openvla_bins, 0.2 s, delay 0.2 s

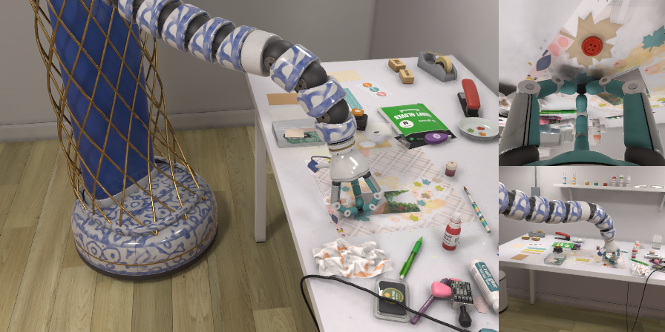R 250 99 1255, 33 89 33, 87 -42 26, 15, tips 0 -17 132, 14 8 132, -12 6 133. Camera 1547, 0 -83 -56

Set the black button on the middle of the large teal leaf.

128 130 129 128 128 128 0 128 128 128 128 128 128 128 128 128
